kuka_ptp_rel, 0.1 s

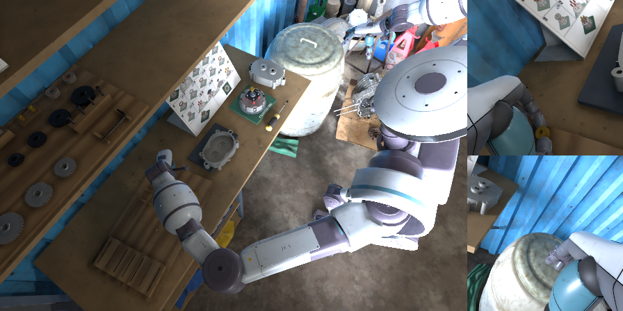R joints 62 140 -78 133 66 -11 48, 299 -653 151, 0 0 -100, 94 -35 0, 119, tips 21 -14 152, 30 130 154, 6 130 155. L joints 103 49 -89 80 94 -44 -18, 861 256 14, 0 0 -100, -72 69 0, 6, tips 24 -38 132, 27 -74 135, 9 -54 90. Torso joints 447. Base. Camera 324 556 1185, 23 -37 -90, -89 -44 -5

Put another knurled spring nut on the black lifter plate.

L: PTP_REL {A1 0.08, A2 0.04, A3 0.05, A4 0.07, A5 -0.01, A6 -0.11, A7 0.05}
L: GRIP(0.0)
L: SET_thumb({thumb_x 0.0, thumb_y -1.6, thumb_z 0.0})
L: SET_index({index_x 0.0, index_y 1.3, index_z 0.1})
L: SET_middle({middle_x 0.0, middle_y -0.1, middle_z -2.2})
